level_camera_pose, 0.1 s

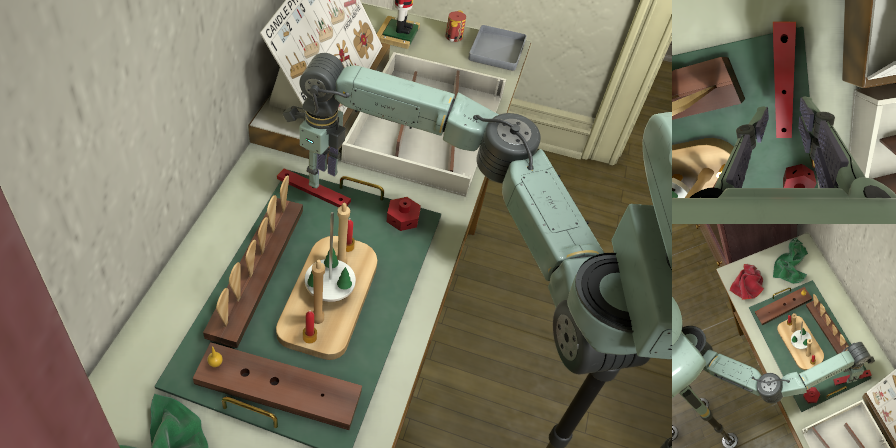R -4 1057 1086, 0 100 0, 52 0 85, 40. Base. Camera 1910, 2 75 66, 100 -3 0
R499764522500600500552500585040 B500500500

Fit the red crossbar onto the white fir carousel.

R499769522
